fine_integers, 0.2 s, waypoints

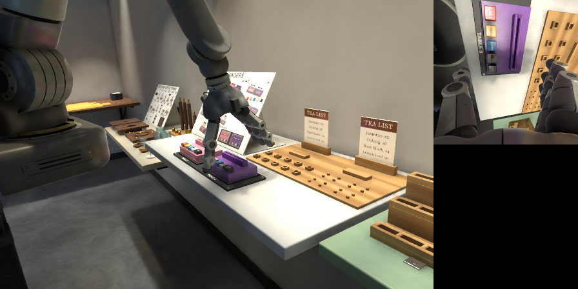R 472 -126 80, 20 -4 -98, 96 -19 21, 152, tips 0 -90 178, 30 90 178, 0 90 179, -30 92 178. Base. Camera -45 -681 327, 61 74 -29, 76 -65 -7
47230,-12570,7969,23013,18821,1991,15230,0,-8982,17751,3034,9005,17792,0,8966,17880,-3034,9196,17768,0,0,0

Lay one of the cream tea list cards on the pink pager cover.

47276,-12545,8351,23011,18820,1993,15218,0,-8854,17603,3034,8557,17786,0,8640,17787,-3034,8670,17796,9,0,1
